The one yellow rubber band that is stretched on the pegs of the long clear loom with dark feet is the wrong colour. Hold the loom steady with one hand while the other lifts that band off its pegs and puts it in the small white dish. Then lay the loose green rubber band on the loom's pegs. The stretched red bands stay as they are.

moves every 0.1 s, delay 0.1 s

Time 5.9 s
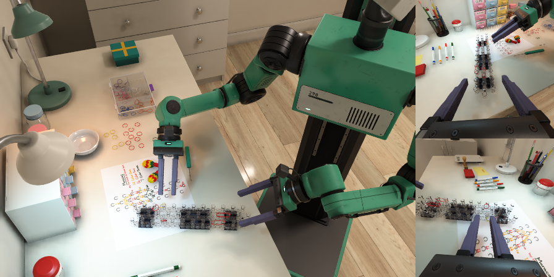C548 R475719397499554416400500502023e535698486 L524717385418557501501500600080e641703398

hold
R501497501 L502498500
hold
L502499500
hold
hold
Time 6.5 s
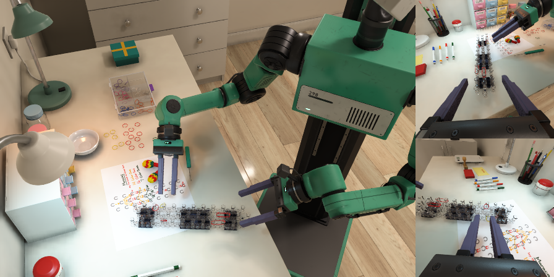C548 R475718397499554416400500502023e535698486 L524717385418557501501500600080e642702398

R500502500 L493507500
R499506499 L485515500
R497509498 L482519500
R496510498 L484518500
R497509497 L489516500
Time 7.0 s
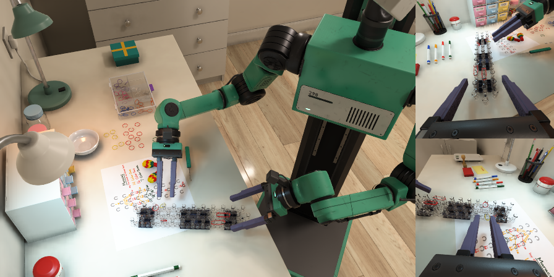C548 R473722396499554416400501502023e535698484 L517724385418557502502500600080e636703398

R498508497 L494513500
R499506497 L498507500
R500505497 L500502500500500500472
R500504497
R501503498
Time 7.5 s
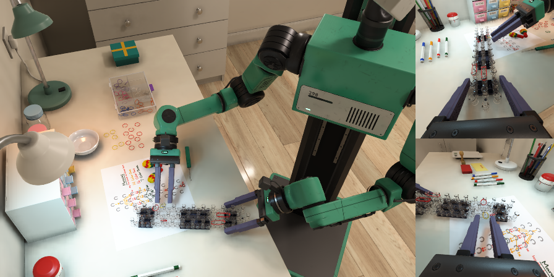C548 R472726394499554416400500502023e534699483 L515728385418557501502500600058e634703398

R501501499
hold
hold
L501499501500500500490
hold
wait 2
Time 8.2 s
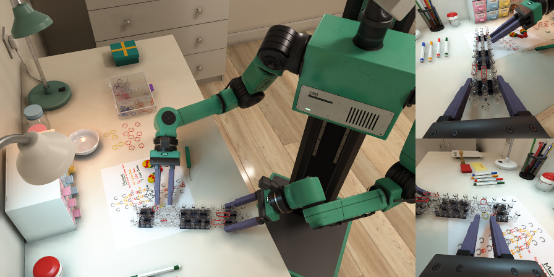C548 R472726394499554416400500502023e534699482 L515728385418557501501500600058e634703399

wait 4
R500499500500500501496
R500499499500500501477
hold
hold
hold
